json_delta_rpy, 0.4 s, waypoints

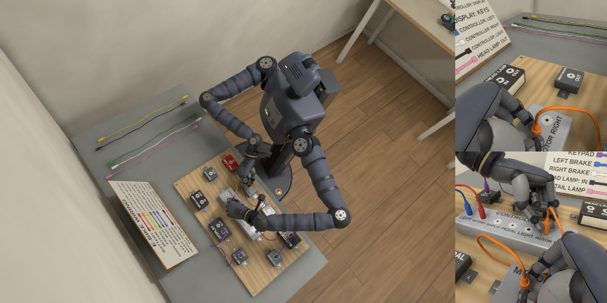R 301 250 68, -19 55 -81, 93 36 2, 0, tips 15 36 124, 16 57 126, 6 44 67, -9 40 60, -20 38 54. L 412 300 71, -21 -54 -82, -89 46 -7, 0, tips 16 -38 123, 16 -59 126, 7 -45 62, -10 -42 57, -21 -38 54. Base. Camera 743 623 1448, -26 -37 -89, -93 34 12

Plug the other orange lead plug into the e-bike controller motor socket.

{"right": {"position": {"x": 0.0, "y": 0.0, "z": -10.0}, "rotation": {"roll": -0.1, "pitch": 0.2, "yaw": 0.0}, "thumb": {"thumb_x": 3.5, "thumb_y": 27.2, "thumb_z": -12.6}, "index": {"index_x": 5.8, "index_y": -27.9, "index_z": -14.6}, "middle": {"middle_x": -0.1, "middle_y": -0.2, "middle_z": 0.6}, "ring": {"ring_x": -0.2, "ring_y": 0.3, "ring_z": -0.3}, "little": {"little_x": 0.2, "little_y": 0.8, "little_z": 0.3}}, "left": {"position": {"x": -1.9, "y": 0.7, "z": -10.0}, "rotation": {"roll": -1.9, "pitch": -1.5, "yaw": 0.1}, "thumb": {"thumb_x": 2.8, "thumb_y": -24.7, "thumb_z": -11.1}, "index": {"index_x": 5.1, "index_y": 25.7, "index_z": -11.2}, "middle": {"middle_x": 0.0, "middle_y": 0.0, "middle_z": -0.2}, "ring": {"ring_x": -0.2, "ring_y": -0.2, "ring_z": -0.5}, "little": {"little_x": 0.1, "little_y": -0.8, "little_z": -0.2}}, "base": {"forward": 0.0, "left": 0.0, "turn_left": -0.1}}
